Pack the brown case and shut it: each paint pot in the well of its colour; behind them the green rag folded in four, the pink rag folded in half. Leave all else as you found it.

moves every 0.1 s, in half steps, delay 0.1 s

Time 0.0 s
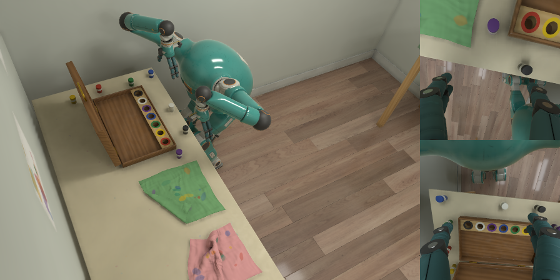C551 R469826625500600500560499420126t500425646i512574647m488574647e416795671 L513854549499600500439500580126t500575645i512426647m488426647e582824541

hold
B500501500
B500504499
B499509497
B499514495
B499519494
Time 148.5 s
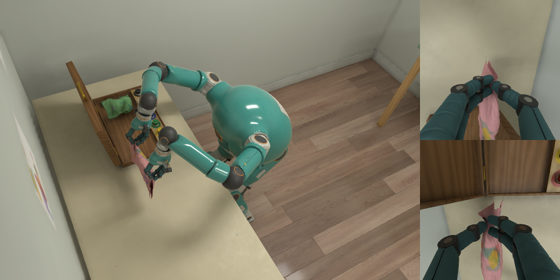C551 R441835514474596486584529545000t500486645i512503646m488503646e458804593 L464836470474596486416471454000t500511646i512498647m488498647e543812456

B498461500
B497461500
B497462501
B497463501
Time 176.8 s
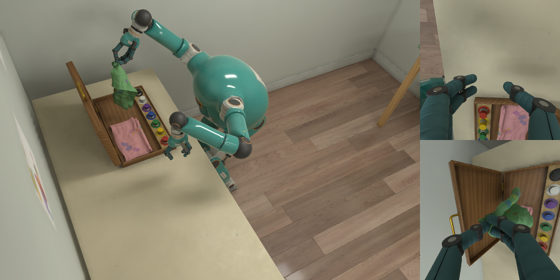C551 R417794594450582473572557540000t500491645i512503647m488506646e436792668 L490850503500600500412500452046t500532645i512469646m488469647e558821495

B501529500
B501531499
B501533499
B501535499
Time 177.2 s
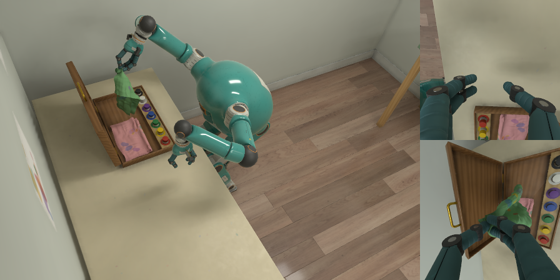C551 R422794583450582473572557540000t500491645i512503647m488506646e442792657 L495850492500600500412500452046t500532645i512469646m488469647e563821484

B501536500
B501538500
B501538499
B502539499
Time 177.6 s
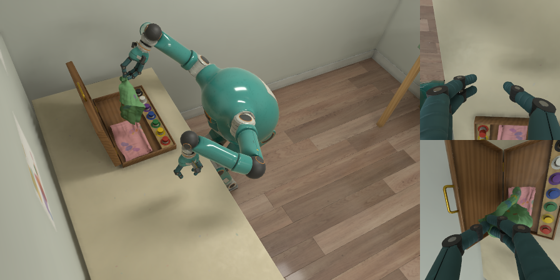C551 R430794569450582473572557539000t500491645i512503647m488506646e449792643 L503850478500600500412500453046t500532645i512469646m488469647e570821470

B502539500
B501539500
B501538499
B501538499
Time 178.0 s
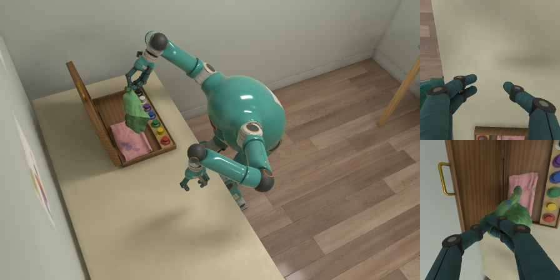C551 R437794554450582473572557539000t500491645i512503647m488506646e457792628 L510850463500600500412500453046t500532645i512469646m488469647e578821455

B501537499
B501536499
R500500500 B501534500
B501533500
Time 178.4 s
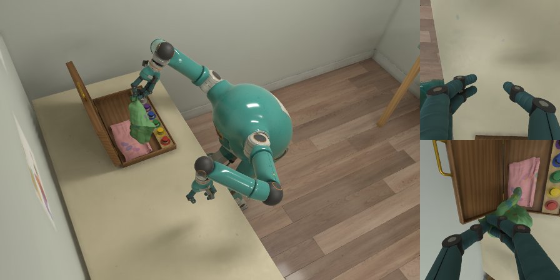C551 R445794540450582473572557539000t500491645i512503647m488506646e464792614 L517850449500600500412500453046t500532645i512469646m488469647e585821440

B501531500
B501529499
B501526499
B501523499
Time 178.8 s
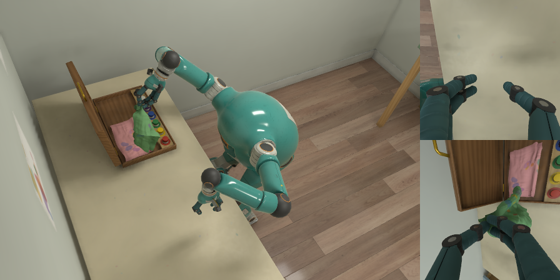C551 R451794527450582473572557539000t500491645i512503647m488506646e470792601 L523850436500600500412500453046t500532645i512469646m488469647e591821428

B501520500
B501518500
B500515500
B500511500
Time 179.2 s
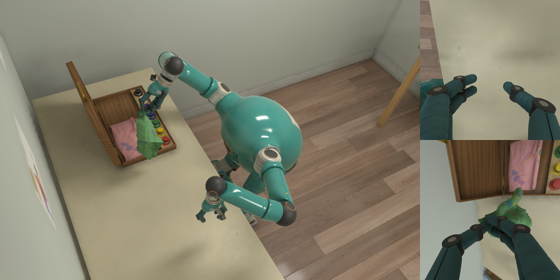C551 R455794520450582474573557539000t500491645i512503647m488506646e475792593 L527850428500600500412500453046t500532645i512469646m488469647e595821420

B500508500
B500505500
hold
hold
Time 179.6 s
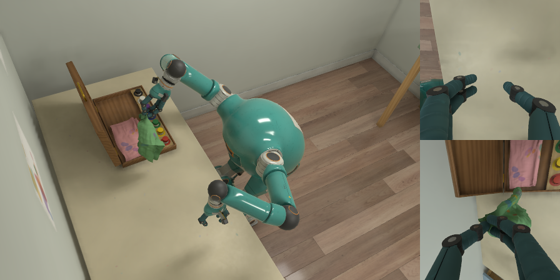C551 R457794516450582474573557539000t500491645i512503647m488506646e476792590 L529850425500600500412500453046t500532645i512469646m488469647e597821416

hold
hold
hold
hold
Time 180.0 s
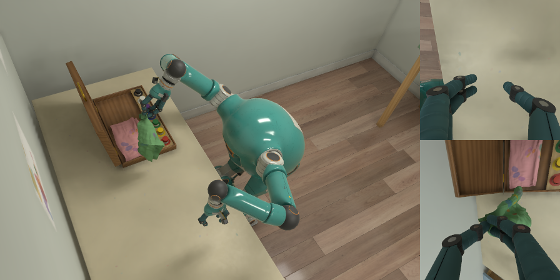C551 R457794516450582473573557539000t500491645i512503647m488506646e476792590 L529850425500600500412500453046t500532645i512469646m488469647e597821416

hold
hold
hold
R496504483
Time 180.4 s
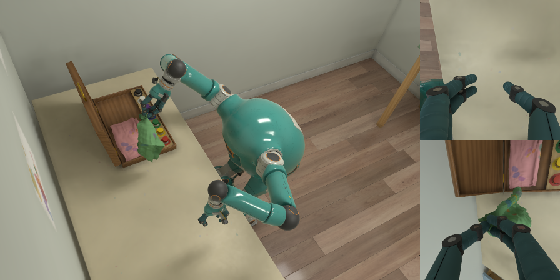C551 R457794516450582473573557539000t500491645i512503647m488506646e476792590 L529850425500600500412500453046t500532645i512469646m488469647e597821416

R489510464
R483518440501500498500
R478522427
R476524419501498498500
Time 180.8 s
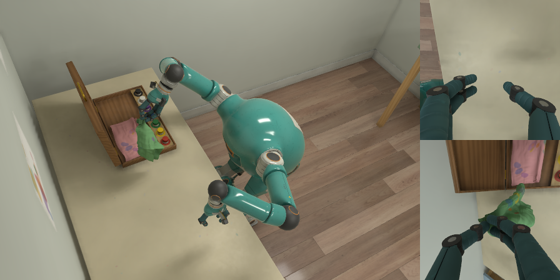C551 R454796509451583474573556539000t500491645i512503647m488506646e477793584 L529850425500600500412500453046t500532645i512469646m488469647e597821416

R475524418501498498500
R477524417
R478524419500500498500
R482526426500500498500
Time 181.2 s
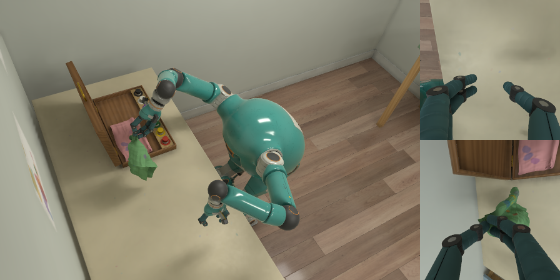C551 R449802491453584475574554540000t500491645i512503647m488506646e480795567 L529850425500600500412500453046t500532645i512469646m488469647e597821416

R489532439501500498500
R506540466
R521548493501500498500e477514516
R530550511
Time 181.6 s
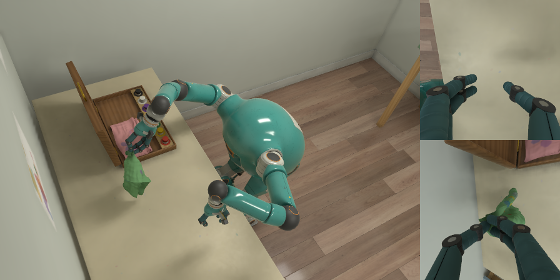C551 R447809478455586476575551541000t500491645i512503647m488506646e485799555 L529850425500600500412500453046t500532645i512469646m488469647e597821416

R535552518501500496500
R538552521
R538552521501498496500
R539552523
